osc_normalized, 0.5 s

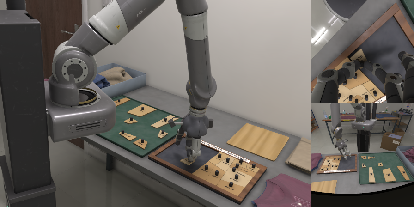R 476 -73 72, 0 2 -100, 39 92 2, 7, tips 0 -17 176, 30 94 176, 0 14 178, -30 94 176. Base. Camera -195 -849 713, 49 77 -40, 86 -51 8

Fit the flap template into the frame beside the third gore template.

[0.028, -0.074, -0.136, -0.006, 0.000, 0.002, 1.00, 0.000, 0.000, 0.000, 0.000, 0.000, 0.000, 0.000, 0.000, 0.000, 0.000, 0.000, 0.000, 0.000, 0.000, 0.000]
